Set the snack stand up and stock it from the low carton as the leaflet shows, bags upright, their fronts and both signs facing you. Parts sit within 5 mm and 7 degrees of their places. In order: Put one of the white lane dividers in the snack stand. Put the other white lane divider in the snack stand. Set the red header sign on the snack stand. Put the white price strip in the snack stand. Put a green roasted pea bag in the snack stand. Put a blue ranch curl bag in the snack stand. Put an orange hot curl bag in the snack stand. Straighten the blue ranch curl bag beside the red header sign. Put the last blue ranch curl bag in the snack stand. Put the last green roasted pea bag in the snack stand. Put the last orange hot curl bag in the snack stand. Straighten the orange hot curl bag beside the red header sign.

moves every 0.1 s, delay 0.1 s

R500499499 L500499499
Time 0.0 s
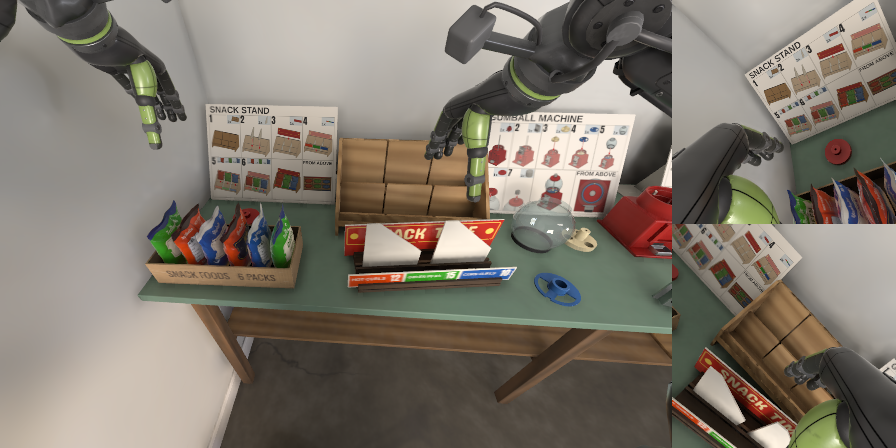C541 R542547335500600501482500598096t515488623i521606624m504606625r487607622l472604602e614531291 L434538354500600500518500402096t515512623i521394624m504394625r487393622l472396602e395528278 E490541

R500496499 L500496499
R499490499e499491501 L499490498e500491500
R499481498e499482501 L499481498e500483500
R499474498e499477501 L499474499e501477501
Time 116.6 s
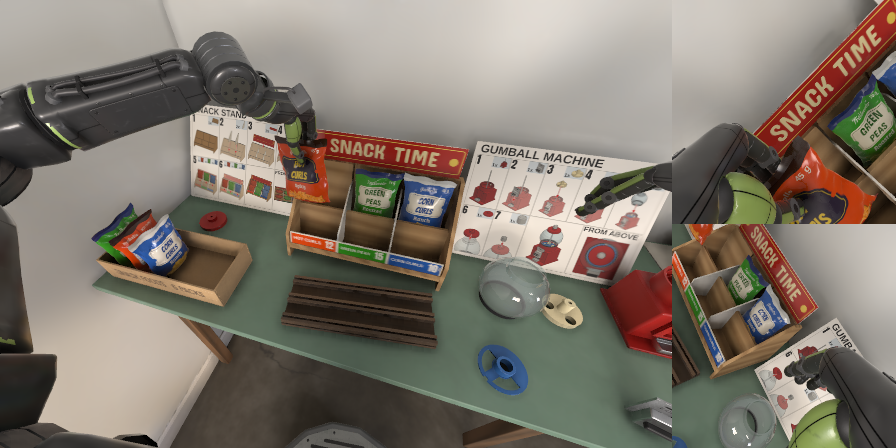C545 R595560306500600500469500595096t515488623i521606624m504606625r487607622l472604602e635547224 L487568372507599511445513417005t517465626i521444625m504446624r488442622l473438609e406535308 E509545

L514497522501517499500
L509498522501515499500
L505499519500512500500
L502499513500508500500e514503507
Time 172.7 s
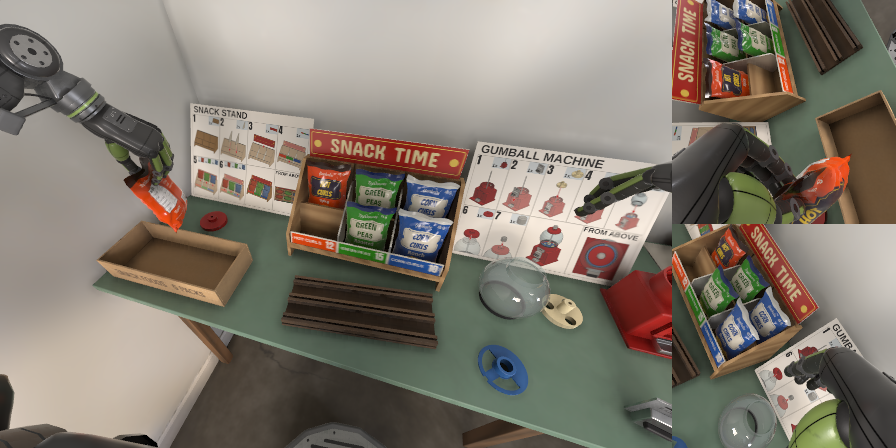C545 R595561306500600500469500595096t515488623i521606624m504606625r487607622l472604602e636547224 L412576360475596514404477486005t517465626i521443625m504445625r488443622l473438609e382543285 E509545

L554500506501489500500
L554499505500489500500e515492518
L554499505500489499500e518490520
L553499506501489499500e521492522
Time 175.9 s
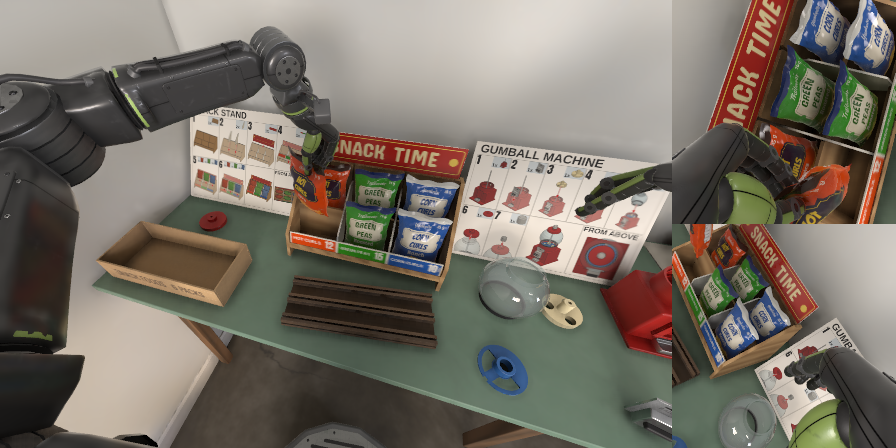C545 R595561306500600500469500595096t515488623i521606624m504606625r487607622l472604602e635547224 L488577369472596499424477439005t518465626i521444625m504446625r488443622l473438609e420532314 E509545

hold
L501499499500499501500
L503500498500499503500
L507500498499498505500
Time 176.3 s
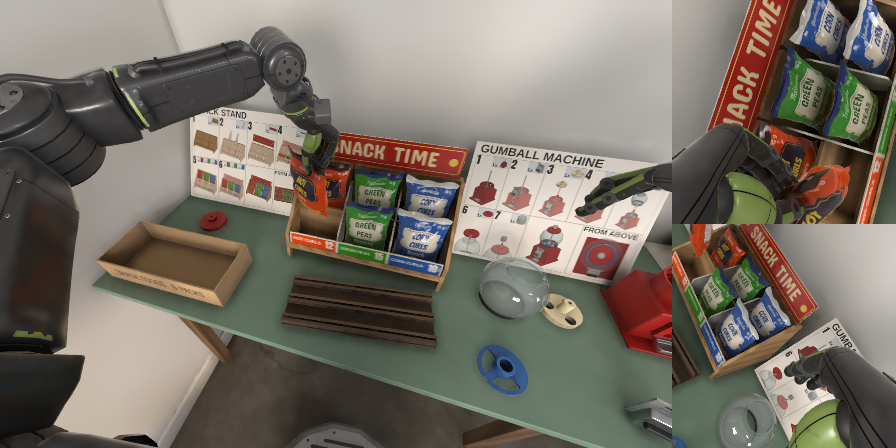C545 R595561306500600500469500595096t515488623i521606624m504606625r487607622l472604602e635547224 L489577369471596498425476438005t518465626i521444625m504446625r488443622l473438609e422532314 E509545

L510501499499497507500
L511504500499497507500
L510509502499498506500
L506514505500499504500
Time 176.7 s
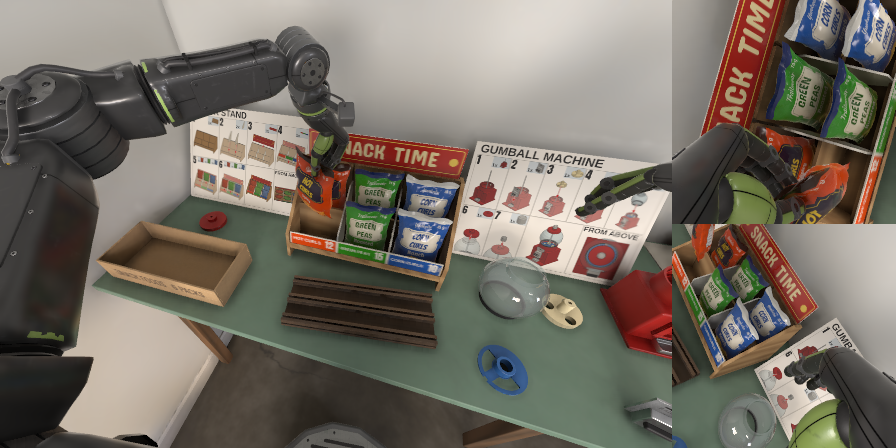C545 R595561306500600500469500595096t515488623i521606624m504606625r487607622l472604602e635547224 L493579369462592496430468436005t518465626i521444625m504446625r488443622l473438609e430531317 E509545

L503518508500499502500
L499519507
L495519504
L493518502
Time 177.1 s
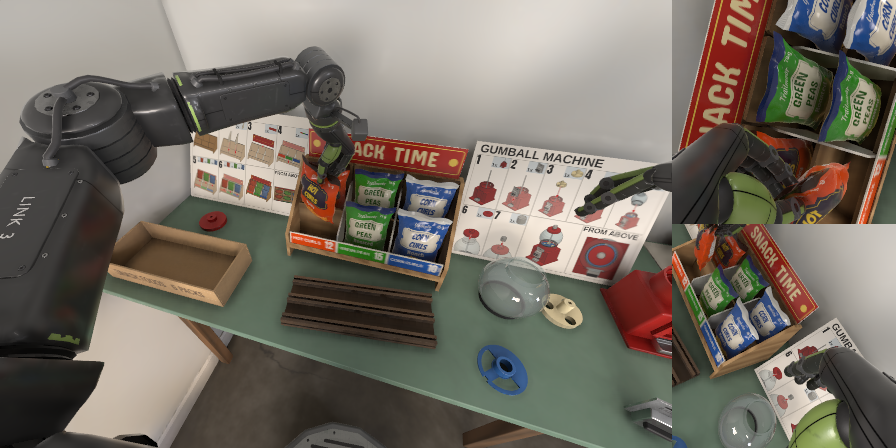C545 R595561306500600500469500595096t515488623i521606624m504606625r487607622l472604602e635547224 L494587372459591494432466435005t518465626i521444625m504446625r488442622l473438609e433535318 E509545

L494519500501499500500e496505500
L495518499501496499500
L497516499501493499500
L499515499502489499500
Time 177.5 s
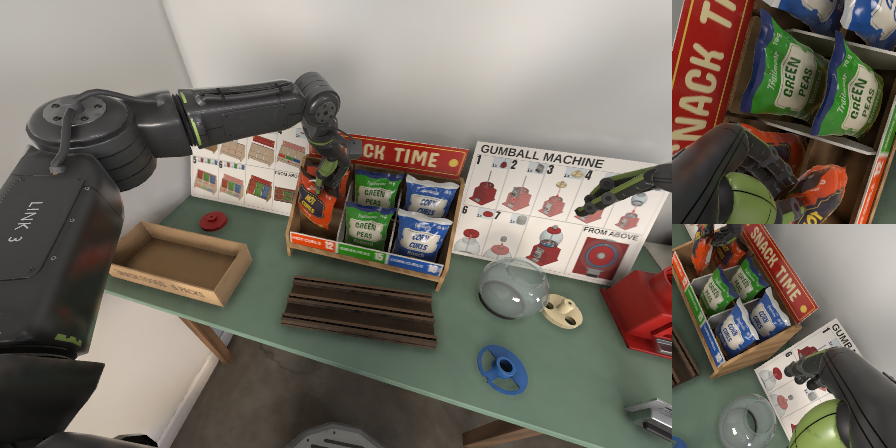C545 R595561306500600500469500595096t515488623i521606624m504606625r487607622l472604602e635547224 L492595373460591494434467432004t518465626i521444625m504446625r488443622l473438609e431537318 E509545

L500513500503485499500
L499513501503483498500
L498513500503483498500
L498514499504484498500
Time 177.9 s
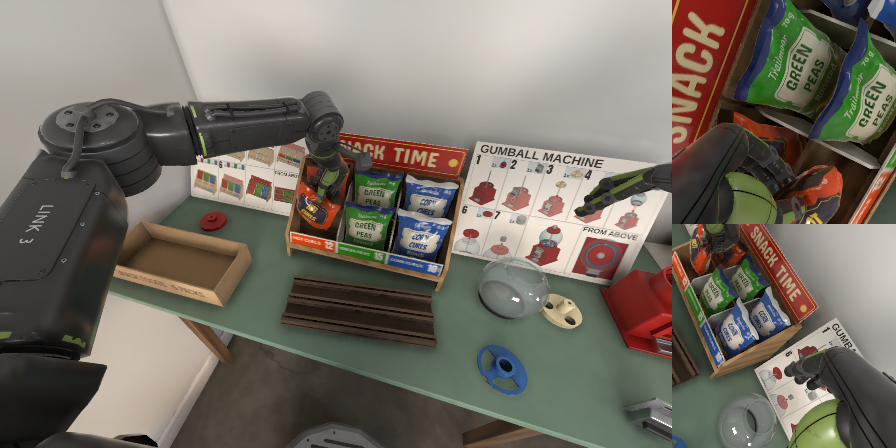C545 R595561306500600500469500595096t515488623i521606624m504606625r487607622l472604602e635547224 L493601373464593489451471418004t519465626i521444625m504447624r488443622l473438609e432539319 E509545

L497516498504487498500
L495514498503492497500
L492512498502496495500
L492508498501499495500
